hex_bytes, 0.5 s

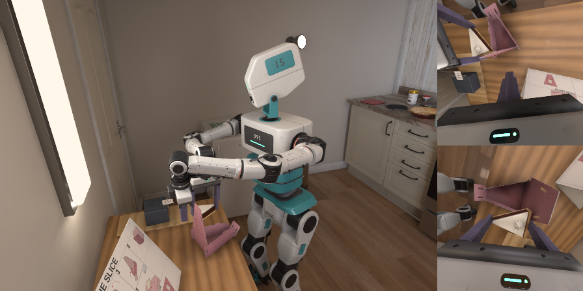R -102 707 1000, -8 100 -4, -88 -9 -47, 100. L -167 634 851, -6 98 20, 30 21 -93, 0. Base. Camera 846, -2 38 92, 100 6 0

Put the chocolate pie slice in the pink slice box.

9187C29508037E3A173AA800800800800800800FF9800800800
